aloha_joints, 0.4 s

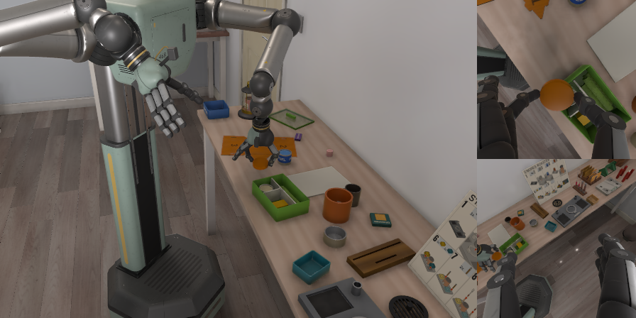R joints 52 108 -25 136 -60 11 -146, 463 -378 494, 65 20 -73, 24 -97 -5, 126, tips 0 -75 145, 23 74 147, 0 74 147, -23 74 147. L joints 92 10 -119 99 -72 1 7, 441 75 128, -6 18 -98, 99 16 -3, 53, tips 0 37 145, 23 -92 138, 0 -34 146, -23 -92 138. Torso joints 856. Base. Camera 1017 -1110 903, -42 75 -51, 87 50 1
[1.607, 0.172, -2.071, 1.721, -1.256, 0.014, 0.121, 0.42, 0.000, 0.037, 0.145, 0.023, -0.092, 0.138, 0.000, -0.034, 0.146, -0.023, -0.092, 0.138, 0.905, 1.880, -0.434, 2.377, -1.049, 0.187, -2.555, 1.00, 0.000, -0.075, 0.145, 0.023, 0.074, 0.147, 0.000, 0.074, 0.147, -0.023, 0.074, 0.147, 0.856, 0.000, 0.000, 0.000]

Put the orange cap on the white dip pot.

[1.595, -0.074, -2.186, 1.367, -1.223, 0.181, 0.035, 0.30, 0.000, 0.034, 0.144, 0.023, -0.092, 0.137, 0.000, -0.029, 0.146, -0.023, -0.092, 0.137, 0.903, 1.876, -0.424, 2.379, -1.055, 0.187, -2.550, 1.00, 0.000, -0.075, 0.145, 0.023, 0.074, 0.147, 0.000, 0.074, 0.147, -0.023, 0.074, 0.147, 0.855, 0.000, 0.000, 0.000]
